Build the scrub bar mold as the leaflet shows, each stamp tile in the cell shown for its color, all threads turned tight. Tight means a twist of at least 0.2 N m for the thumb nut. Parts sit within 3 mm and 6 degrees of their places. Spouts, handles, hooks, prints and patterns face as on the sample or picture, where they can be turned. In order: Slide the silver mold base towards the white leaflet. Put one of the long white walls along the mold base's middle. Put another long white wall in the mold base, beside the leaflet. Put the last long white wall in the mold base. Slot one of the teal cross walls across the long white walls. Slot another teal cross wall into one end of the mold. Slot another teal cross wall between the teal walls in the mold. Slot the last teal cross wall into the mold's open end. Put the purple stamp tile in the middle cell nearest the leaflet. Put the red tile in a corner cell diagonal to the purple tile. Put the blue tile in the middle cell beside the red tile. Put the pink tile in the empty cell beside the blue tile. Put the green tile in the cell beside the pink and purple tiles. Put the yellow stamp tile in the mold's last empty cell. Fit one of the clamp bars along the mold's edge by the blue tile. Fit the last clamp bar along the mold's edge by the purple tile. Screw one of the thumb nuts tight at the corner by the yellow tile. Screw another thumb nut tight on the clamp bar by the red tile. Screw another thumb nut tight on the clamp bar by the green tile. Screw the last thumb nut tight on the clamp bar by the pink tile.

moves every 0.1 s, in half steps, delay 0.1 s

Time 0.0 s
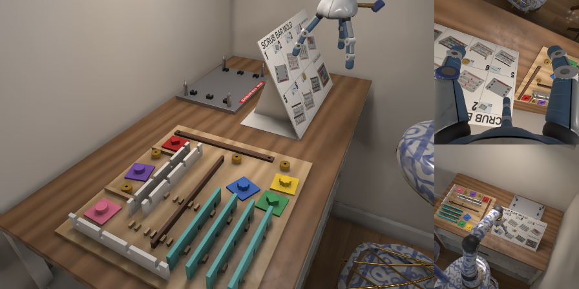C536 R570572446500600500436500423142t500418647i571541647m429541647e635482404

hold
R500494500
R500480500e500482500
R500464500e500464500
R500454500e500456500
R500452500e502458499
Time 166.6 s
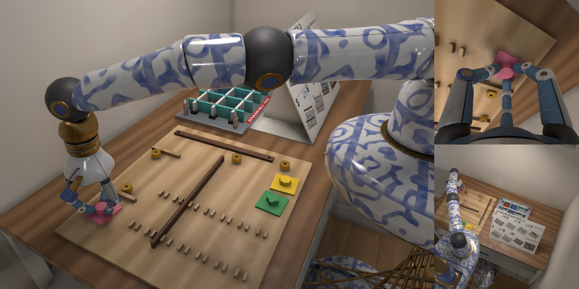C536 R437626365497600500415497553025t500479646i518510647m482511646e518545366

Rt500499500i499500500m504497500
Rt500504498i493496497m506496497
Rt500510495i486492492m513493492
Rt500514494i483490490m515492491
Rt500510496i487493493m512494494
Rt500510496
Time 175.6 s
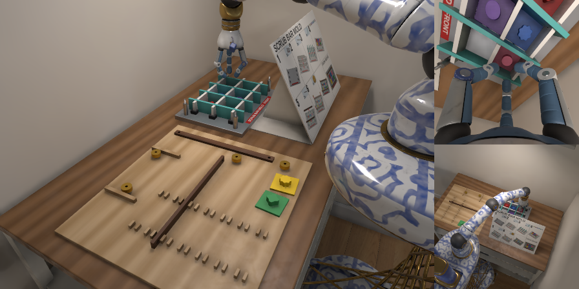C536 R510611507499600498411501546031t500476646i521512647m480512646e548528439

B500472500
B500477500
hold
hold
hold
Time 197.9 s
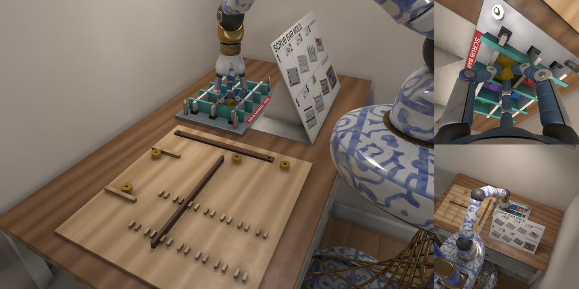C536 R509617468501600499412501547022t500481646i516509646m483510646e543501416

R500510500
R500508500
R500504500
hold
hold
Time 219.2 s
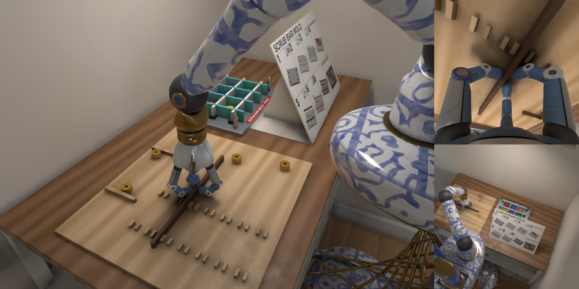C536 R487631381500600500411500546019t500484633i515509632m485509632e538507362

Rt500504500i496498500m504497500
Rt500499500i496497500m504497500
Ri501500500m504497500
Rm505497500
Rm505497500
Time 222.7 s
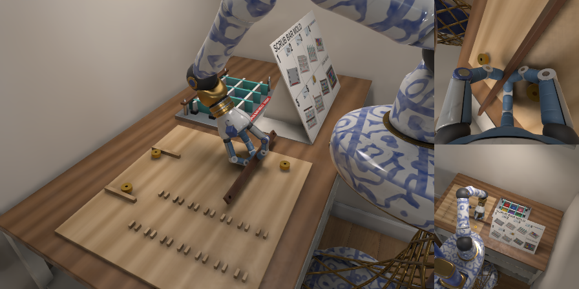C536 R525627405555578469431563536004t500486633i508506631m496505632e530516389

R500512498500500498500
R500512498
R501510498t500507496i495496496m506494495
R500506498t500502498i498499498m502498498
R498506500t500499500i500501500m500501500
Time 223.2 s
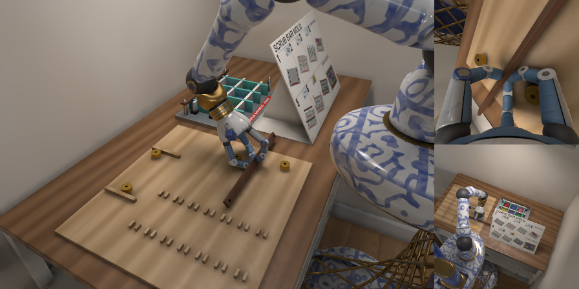C536 R525629405556577469432564537004t500485633i508505631m496505632e529518390

R498504500501500504500i501501500m499501500
R498502500505500511500t500499499i502502500m498503500
R498500500508500519500t500499499i503503500m497503500
R499500502512500524500t500495499i505504500m493506500
R499500502515498529500t500489501i511506501m483510501
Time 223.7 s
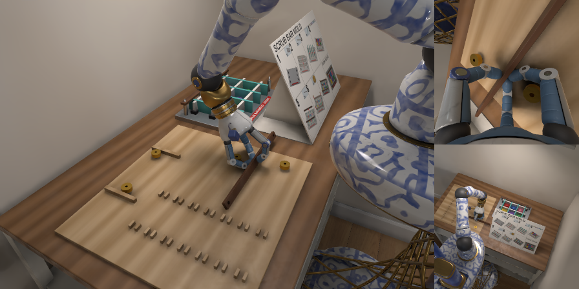C536 R524630405547584474426554540009t500482632i510507631m494505631e531513388

R498500500517498531500t500486501i514507501m476512500e527450473
R498498500517500531500t500492501m477511500
R498500500517500531500t500498500i507503501m481509500
R500502500518500533500t500501499
R502502500517500531500m497502501
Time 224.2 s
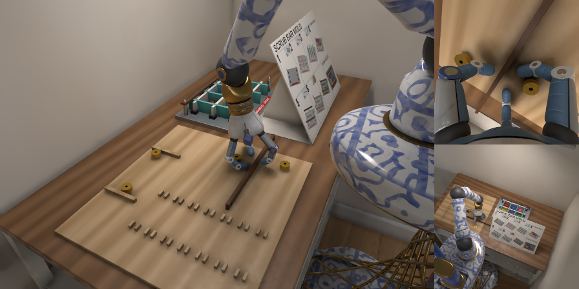C536 R522630406520597489414523545047t500470633i524514632m468518631e538500383

R502502500515500527500m502499501
R502502500512500524500m508496501
R502500501508500515500m508496501
R500498502m507497501
hold
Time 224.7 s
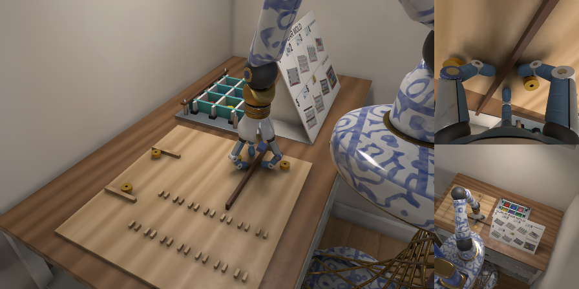C536 R522631406499600499411500546044t500471632i525514632m472516632e545491386

Rm502499500
R498500499t500499500i501501500m500499500
R488498494502502500500
R479496490
R480498494
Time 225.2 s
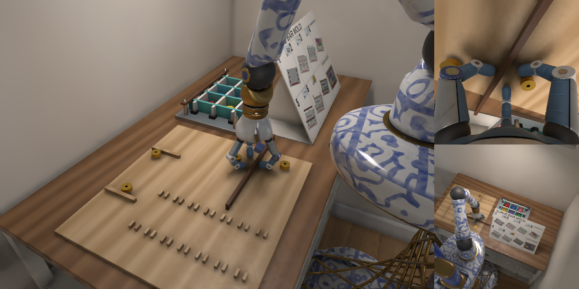C536 R520630405499600500412499547043t500470632i526515633m474514633e545492385

R486498503500500498500m500501500
R487498505
R489500505
R489500507
R491498506
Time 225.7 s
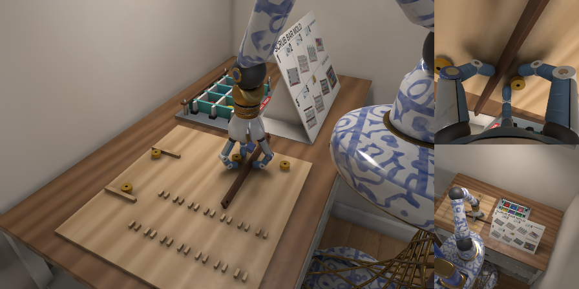C536 R516630406501600500412500547044t500470632i526515633m474515633e543493382

R495498503
hold
hold
R503500497t500498500i502501500m498501500
R505500497
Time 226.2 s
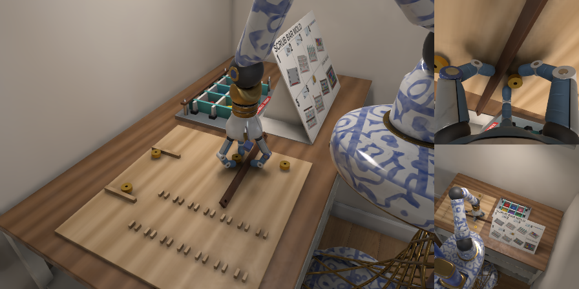C536 R515630406500600500412500547044t500470632i526515633m474515633e543494382

hold
hold
hold
hold
R502502501500496502500
R502506501500492502500
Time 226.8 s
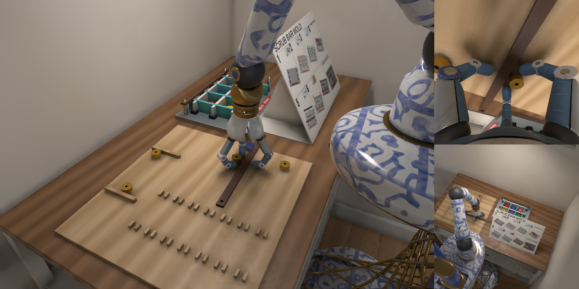C536 R516630406500600500412500547048t500468632i528516633m472516633e543494382

R502506501500492500500
R502504501500494500500t500502500i497499500m502498500
R506502499500496500500t500508500i493496500m507496500
R509502496t500511500i490494500m510494500
Ri490494500m510494500
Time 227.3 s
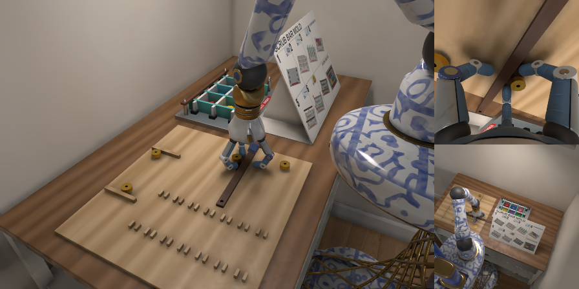C536 R517631406500600500409500542043t500470632i526515633m474515632e543494384

R504502499t500510500i491494500m509494500
Rt500500499i498499499m501499499
Rt500501498i498498497m502498497
Rt500503497i496497495m504497495
Ri496497497m504497497
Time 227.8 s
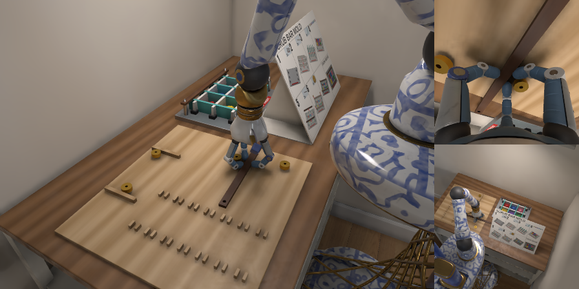C536 R518631406500600500409500541024t500479632i517510632m483510632e543493384

Rt500505498i496497498
Rt500505498i497496499m503497499
R500496500t500506498m502496499
R500480500
R499460502e522476478
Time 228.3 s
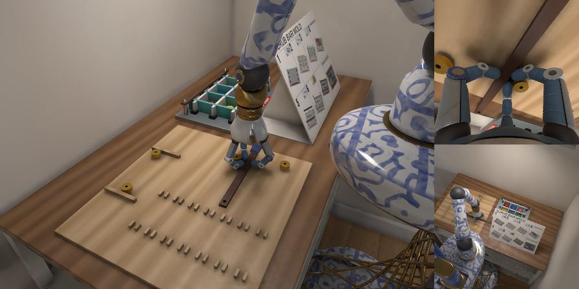C536 R518631406500600500409500542020t500480631i514510631m486510630e543493384

R491438514e531468476
R480424529e535468484
R468432555500502500500e519484502
R457450578i499495498m502495498e497502521
R456468594500502500500e480516538
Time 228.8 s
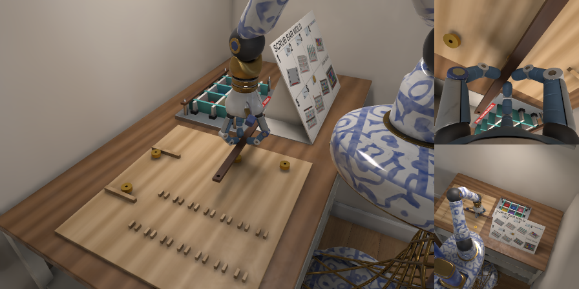C536 R513615413499600500409499542020t500480632i514510631m486510631e550486381

R462480601
R475488604
R488492608500502502500
R507496607502504501500m501495499
R523500606
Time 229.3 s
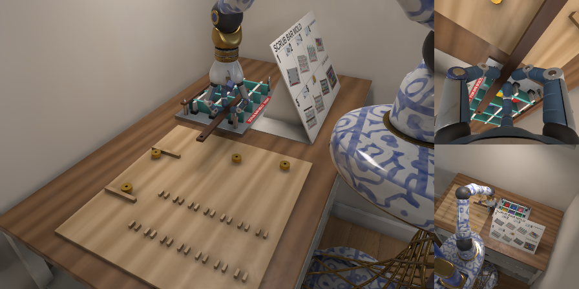C536 R505609441499600499410500543020t500480632i514510631m486510631e545492395

R538500600
R551500595500502502500e509510555
R561502586
R567504577502502500500t500506497i500495499
R564508563
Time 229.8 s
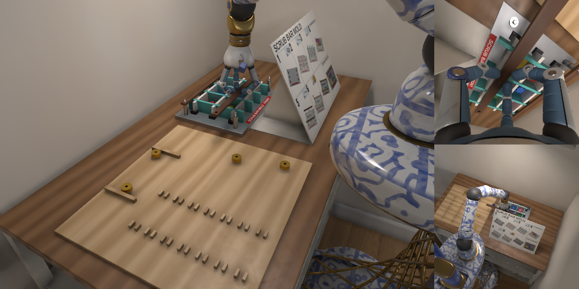C536 R516610468499600500411499545020t500480632i514510631m486509631e546496411

R554510547500502500500i496497497m503497497
R536512531
R520512516
R510508506
hold
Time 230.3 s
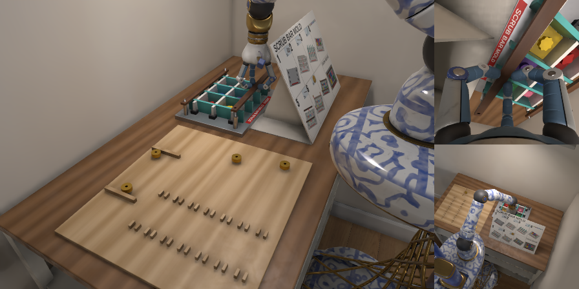C536 R529613480499600500411499546019t500480632i512510630m487510631e550497421

Rt500505498i499496498m502496498
hold
R500500500500500502500
R498502500502500510500
R498506500502500516500
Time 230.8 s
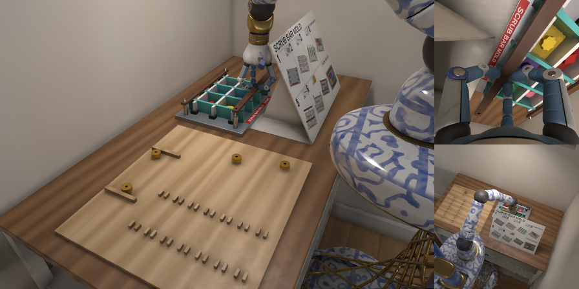C536 R529613480499600500411499546019t500480632i513510630m487510630e550497421

R498506500501500512500
R500508500
R500508500
R500508500
R500508500
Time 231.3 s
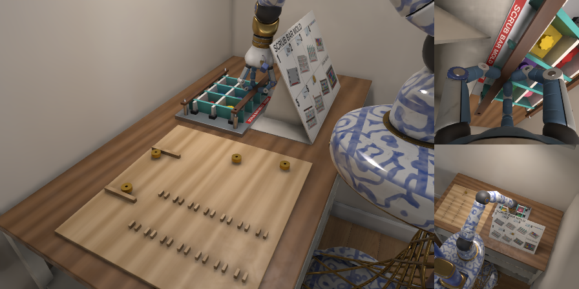C536 R528615480491600501412491546019t500480632i513510630m487510630e553495424

R500510498
R500510500
R500508500
R500506500
R500506500t500505497i499495499
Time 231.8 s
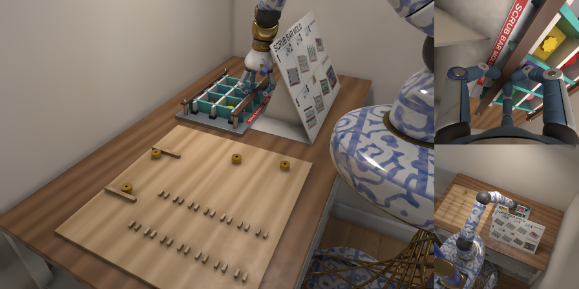C536 R528618480491600501412491546019t500480632i513510630m487510630e553497425

R500504500
hold
Rm501495498
hold
R500500500t500504498i500497499m501497499
Rt500502499i500499500m500499500
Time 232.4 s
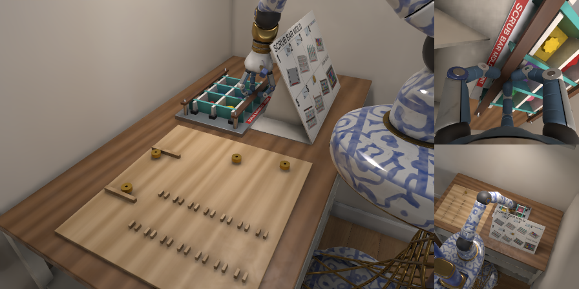C536 R528619480491600501412491546018t500480632i512510631m487510630e552497426

Rt500499500i501500500m500501500
Ri501501500m499501500
Rt500498500i502501500m498501500
Rt500497500i503502500m497501500
Rt500494500i507503501m493503501
Rt500494500i509503501m491503501
Rt500496500m492503501
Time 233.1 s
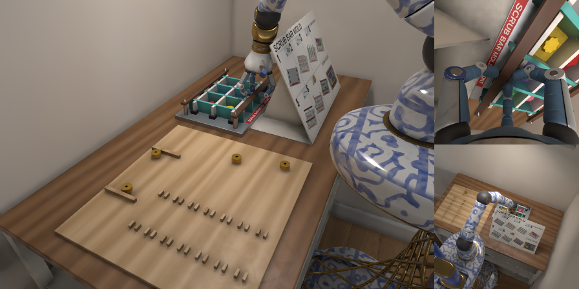C536 R528619480491600501412491546026t500476632i516512631m484512631e552497426

Ri505501501m495501501
hold
hold
R500484500i501500500
R497468497500498500500t500502500
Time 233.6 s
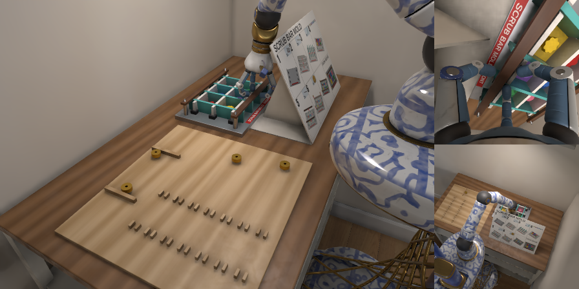C536 R528619480491600501412491546039t500472632i523514632m477514632e552497426

R479466482502488500500t500504499i497498499m503498499
R459474466501478498500t500502500i499499500m501499500e485490462
R450484444501472496500t500502499i497499499m502499499
R450496426503470493500t500500501i500500501m499500501
R458500415501472496500
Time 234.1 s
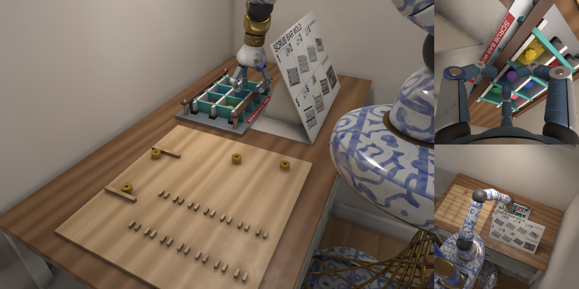C536 R521612472492600501406492533035t500474632i522513632m478513632e551493417

R468500407501472496500
R475500403501474496500
R482500404499478496500
R488500404499480496500
R492504403499480496500e504486446
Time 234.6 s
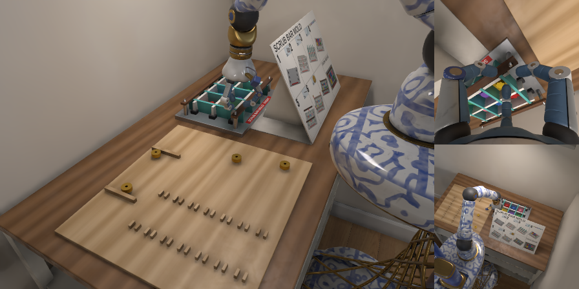C536 R512612447496600501400496508035t500474633i522513633m477513633e550489403

R496506402500480498500e502490446
R498510402500482498500
R499516408500484498500
R501524416499486496500
R501532434499490496500
